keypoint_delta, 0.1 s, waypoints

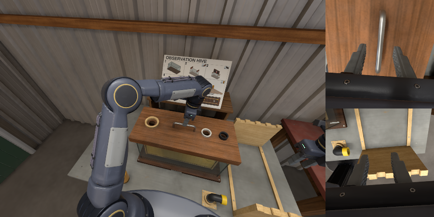R 526 490 193, 0 100 0, 97 0 -24, 36. L 119 510 423, -14 99 3, 24 0 97, 44. Base. Camera 891, 0 70 71, 100 0 0

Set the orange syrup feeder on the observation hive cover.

R500500500500500500500500501 L500490501498499500499499500 B500500500
